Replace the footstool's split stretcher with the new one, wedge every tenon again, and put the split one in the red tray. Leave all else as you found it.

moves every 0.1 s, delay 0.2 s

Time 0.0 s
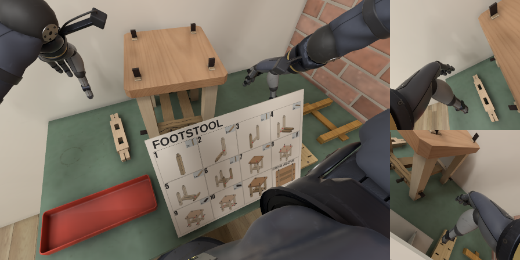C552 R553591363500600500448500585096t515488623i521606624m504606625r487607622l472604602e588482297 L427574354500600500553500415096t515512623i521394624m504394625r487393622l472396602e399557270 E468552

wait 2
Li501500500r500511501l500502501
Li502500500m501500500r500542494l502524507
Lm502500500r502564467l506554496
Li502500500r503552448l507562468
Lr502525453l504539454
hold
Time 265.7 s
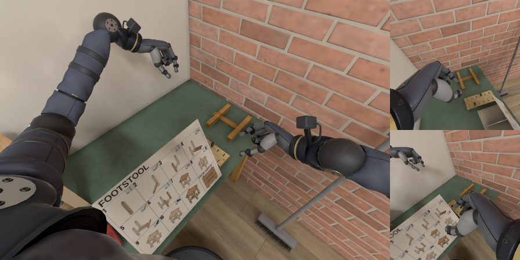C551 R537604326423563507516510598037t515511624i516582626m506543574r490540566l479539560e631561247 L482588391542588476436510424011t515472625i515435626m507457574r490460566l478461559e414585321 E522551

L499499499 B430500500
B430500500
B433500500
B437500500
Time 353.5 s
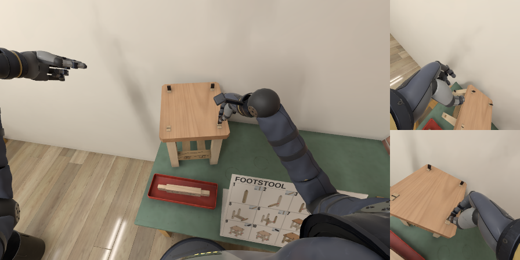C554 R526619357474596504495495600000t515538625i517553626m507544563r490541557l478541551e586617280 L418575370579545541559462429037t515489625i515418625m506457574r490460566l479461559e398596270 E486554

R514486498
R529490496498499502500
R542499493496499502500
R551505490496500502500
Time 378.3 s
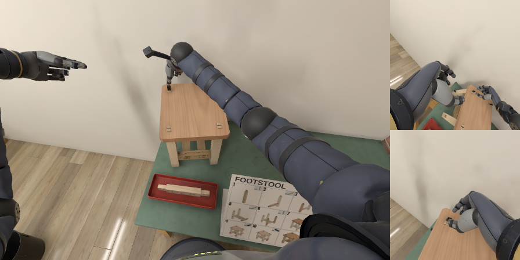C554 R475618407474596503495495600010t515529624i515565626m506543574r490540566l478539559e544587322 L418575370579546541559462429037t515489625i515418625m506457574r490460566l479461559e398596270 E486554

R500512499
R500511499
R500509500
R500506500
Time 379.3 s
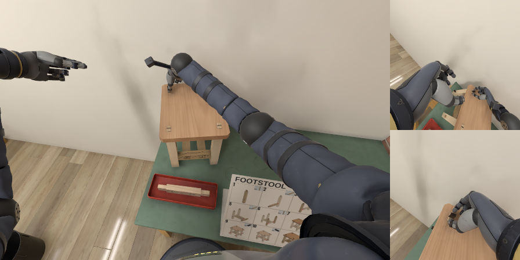C554 R475627406474596503496495600010t515529624i515565626m506543574r490540566l478539559e543590320 L418575370579545541559462429037t515489625i515418625m506457574r490460566l479461559e398596270 E486554

Rt500505500i501494500
Rt500504500i501494500
Rt500504500i501494500
Rt500505500i500498499
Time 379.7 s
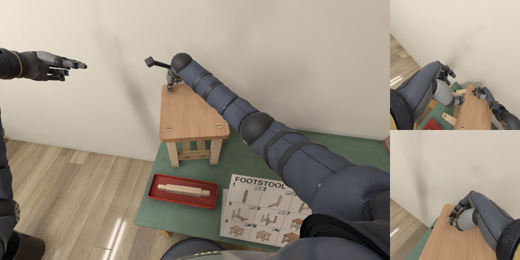C554 R475627406474596503496495600001t515535624i516558626m506544574r490540566l478539559e543590320 L418575370579545541559462429037t515489625i515418625m506457574r490460566l479461559e398596270 E486554

Rt500501500i500496499
Rt500505498i501492497m500500499r500500499
Rt501509496i502488496m500500497r500500497l501501498
Rt501511496i502489496
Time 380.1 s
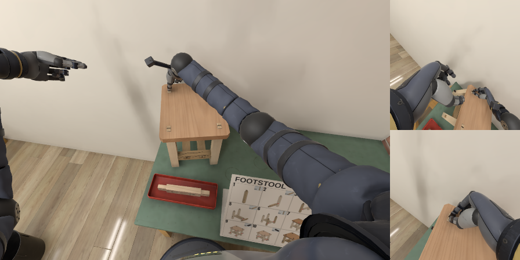C554 R475626406474596503496495600000t515537625i516555626m506544574r490540566l478539559e543590320 L418575370579546541559462429037t515489625i515418625m506457574r490460566l479461559e398596270 E486554

Rt502512496m500500497r500500497l501501497
Rt501512497i501492497m500500497r500500497
Rm500500497r500500497l500500498
Rm500500497r500500497l500500498
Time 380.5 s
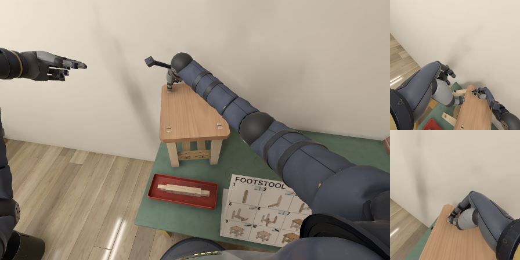C554 R475627406474596503496495600000t515536625i517552626m506544571r490540563l479540557e543590320 L418575370579546541559462429037t515489625i515418625m506457574r490460566l479461559e398596270 E486554

R500498499
R500496499t501512496m500500497r500501497l500501498
R500492499
R500487499
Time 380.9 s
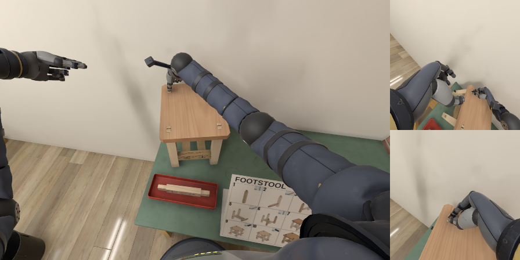C554 R475626406474596503496495600000t515536625i517552626m506544568r490540560l479540554e543590320 L418575370579546541559462429037t515489625i515418625m506457574r490460566l479461559e398596270 E486554

R501485499m500501497r500501498l500501498
R501485500
R500488500
Ri501494498r499501499
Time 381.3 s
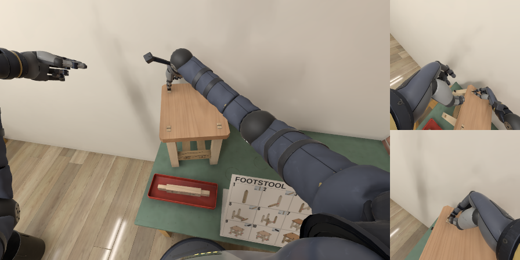C554 R475622406474596504496495600000t514535625i517551625m506544565r490541558l478541553e543589321 L418575370579545541559462429037t515489625i515418625m506457574r490460566l479461559e398596270 E486554

R500499500
hold
hold
hold
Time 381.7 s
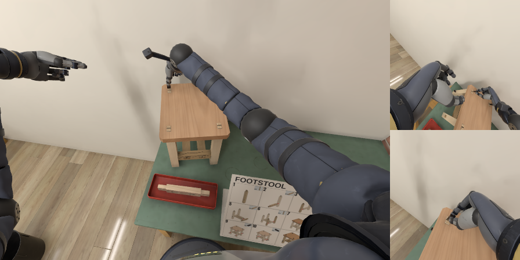C554 R475619406474596503496495600000t514535625i517551625m506545563r490542556l478542551e543588321 L418575370579545541559462429037t515489625i515418625m506457574r490460566l479461559e399596270 E486554

R507491498499500500500
R515484494498500501500
R529486489498500503500e532508499
R543493483496500503500
R551497480495500503500
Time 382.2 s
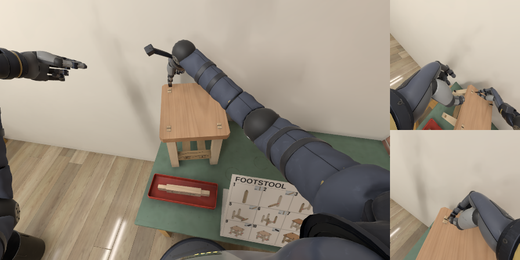C554 R478616405473596502496497600000t514536625i517551625m506545563r490542556l478542551e547588322 L418575370579545541559462429037t515489625i515418625m506457574r490460566l479461559e399596270 E486554

R552498480495499503500t503513496r500501500
R552500480495500503500
R552500480496500503500
R552502480496500503500
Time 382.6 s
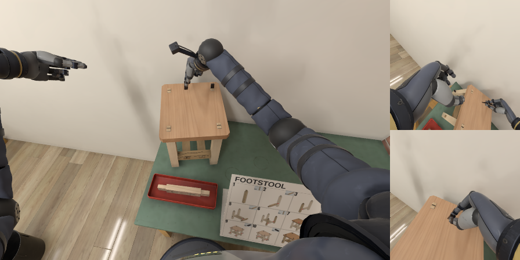C554 R497613397469595497496502600000t514536625i517551625m506545563r490542556l478542551e565594318 L418575370579546541559462429037t515489625i515418625m506457574r490460566l479461559e398596270 E486554

R553503480496500502500
R554504480496500502500
R553505481496500502500e544497476
R552506481496501501500
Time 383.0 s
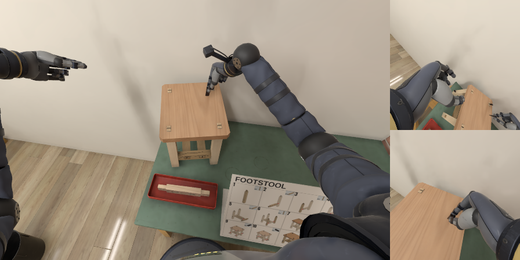C554 R519614389465593492496507600000t515536625i517551625m506545563r490543556l478542551e584598309 L418575370579545541559462429037t515489625i515418625m506457574r490460566l479461559e399596270 E486554

R551507481496501501500
R551509480497501501500
R551510481498501500500
R551511480498501500500
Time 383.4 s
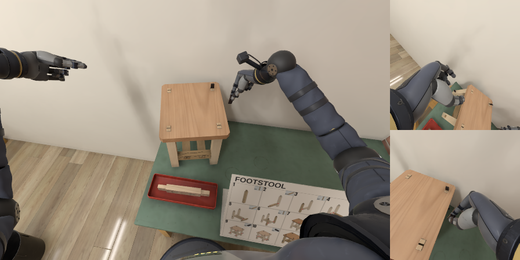C554 R541616380463592488497512599000t515536625i517551625m506545563r490543556l478542551e602596298 L418575370579545541559462429037t515489625i515418625m506457574r490460566l479461559e398596270 E486554

R551511480498501500500
R550513481498502500500
R549514481498502500500
R549516480498502500500
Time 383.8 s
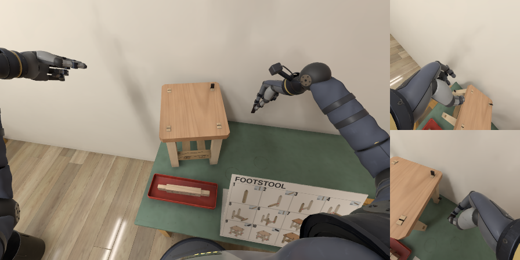C554 R566621371462592486499514599000t515536625i517551625m506545563r490543556l478542551e620590280 L418575370579545541559462429037t515489625i515418625m506457574r490460566l479461559e398596270 E486554

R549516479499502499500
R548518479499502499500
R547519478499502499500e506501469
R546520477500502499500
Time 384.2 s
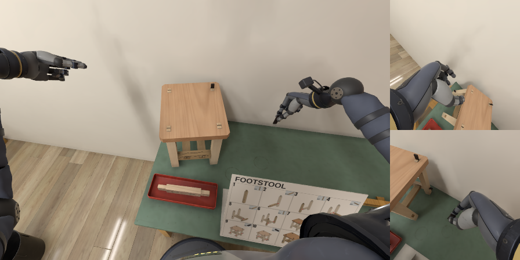C554 R587628362462592486503516599000t515536625i517551625m506545563r490543556l478542551e627585266 L418575370579545541559462429037t515489625i515418625m506457574r490460566l479461559e398596270 E486554

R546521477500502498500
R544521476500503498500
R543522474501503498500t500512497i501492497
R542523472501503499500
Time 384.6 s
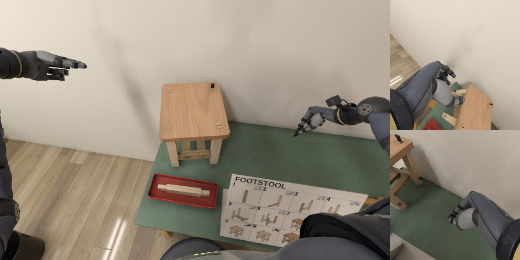C554 R604636353463592487506516599000t516538624i517549625m506545563r490543556l478542551e628587256 L418575370579545541559462429037t515489625i515418625m506457574r490460566l479461559e398596270 E486554

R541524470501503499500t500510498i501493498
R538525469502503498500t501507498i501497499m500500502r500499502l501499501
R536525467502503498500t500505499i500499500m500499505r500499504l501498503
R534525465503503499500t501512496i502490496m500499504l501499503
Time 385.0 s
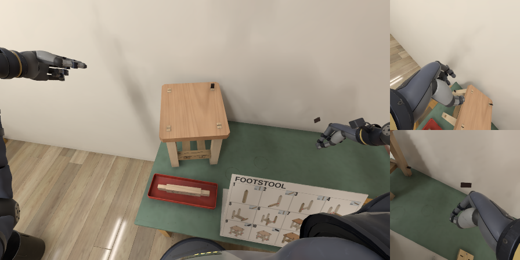C554 R625647340464593491511514598000t515539625i517550625m506545563r490543556l478542551e624591242 L418575370579545541559462429037t515489625i515418625m506457574r490460566l479461559e398596270 E486554

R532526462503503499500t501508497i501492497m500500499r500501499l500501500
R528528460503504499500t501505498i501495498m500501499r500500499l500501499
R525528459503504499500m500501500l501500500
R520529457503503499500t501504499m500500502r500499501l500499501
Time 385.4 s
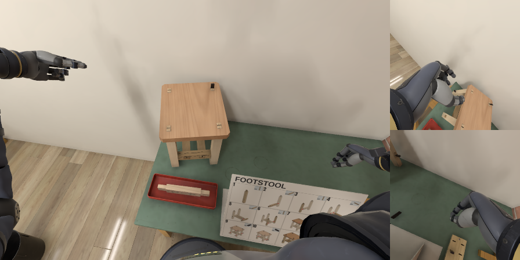C554 R637656327465594496515510598000t515541624i517551625m506544567r490542559l479541554e621594234 L418575370579545541559462429037t515489625i515418625m506457574r490460566l479461559e398596270 E486554

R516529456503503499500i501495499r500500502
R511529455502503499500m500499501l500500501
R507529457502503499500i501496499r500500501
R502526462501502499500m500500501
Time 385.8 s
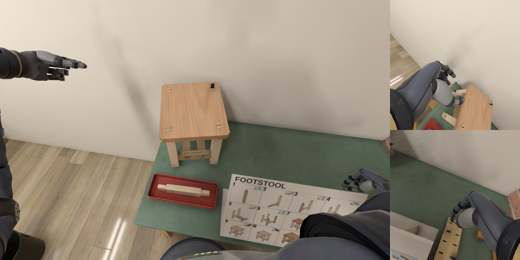C554 R646668309466594502520505598000t515541624i517552626m506544567r490541559l478540554e613599225 L418575370579546541559462429037t515489625i515418625m506457574r490460566l479461559e398596270 E486554

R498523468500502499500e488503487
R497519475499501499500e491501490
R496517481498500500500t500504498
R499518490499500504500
